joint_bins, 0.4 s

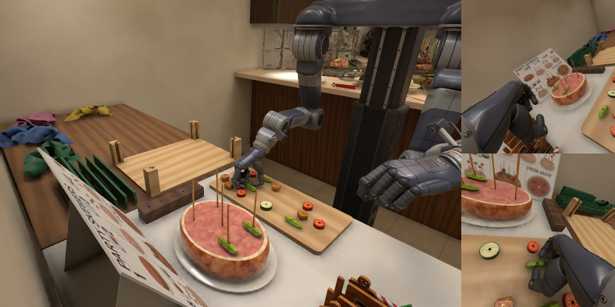R joints -8 -14 -1 111 -11 -57 45, 419 -164 15, 14 27 -95, 89 -46 0, 14, tips 17 26 107, 17 67 108, 6 44 74, -10 40 66, -21 39 60. L joints 11 18 20 105 53 -91 -43, 495 209 193, 27 -40 -88, -78 45 -44, 13, tips 17 -27 106, 17 -66 108, 7 -44 74, -10 -40 66, -21 -39 60. Torso joints 619. Base. Camera 965 328 489, -62 -66 -43, -73 68 1

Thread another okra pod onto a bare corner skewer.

128 128 128 128 128 128 128 20 128 132 127 129 124 128 128 128 128 128 128 128 128 128 128 128 128 128 128 128 128 128 33 128 128 128 128 128 128 128 128 128 128 128 128 128 128 128 128 128 128 128
